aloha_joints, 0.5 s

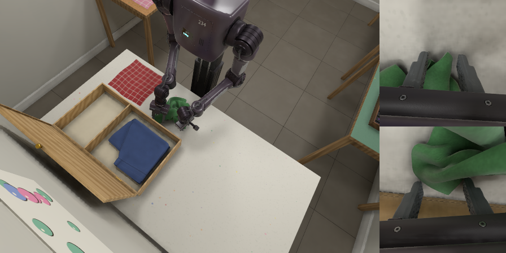R joints -18 -3 -29 96 25 -56 -18, 384 -32 19, 35 12 -93, -31 95 0, 54. L joints -15 1 -12 99 -19 -92 -69, 322 128 23, -14 0 -99, 97 -17 -14, 39. Torso joints 861. Base. Camera 812 393 1208, -39 -18 -90, -58 81 9
[-0.265, 0.015, -0.208, 1.727, -0.328, -1.603, -1.211, 0.35, -0.321, -0.059, -0.500, 1.674, 0.437, -0.979, -0.309, 0.49, 0.861, 0.000, 0.000, 0.000]

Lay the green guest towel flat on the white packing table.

[-0.264, 0.014, -0.208, 1.726, -0.328, -1.605, -1.212, 0.29, -0.320, -0.059, -0.499, 1.673, 0.436, -0.978, -0.309, 0.49, 0.861, 0.000, 0.000, 0.000]
